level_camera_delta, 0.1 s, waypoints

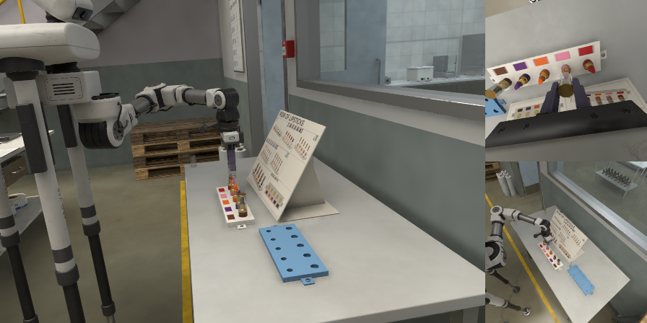R -59 341 1217, 0 100 0, -17 0 99, 25. Base. Camera 459, -2 26 97, 100 7 0

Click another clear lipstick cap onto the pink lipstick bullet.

R500519500500500500475 B500500500
